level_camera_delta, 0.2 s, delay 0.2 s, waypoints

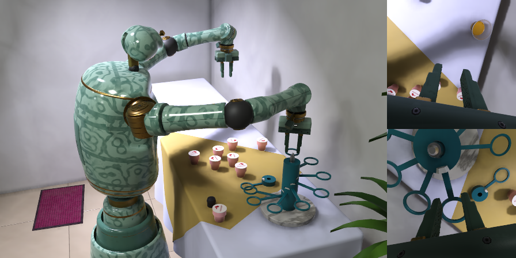R 348 707 1312, 0 100 0, -97 0 23, 30. L 152 623 1953, 0 100 -1, 98 0 18, 30. Base. Camera 928, -1 43 90, 100 2 0

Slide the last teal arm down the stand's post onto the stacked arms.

R487491523500465500500 L500500500500500500500 B500500500
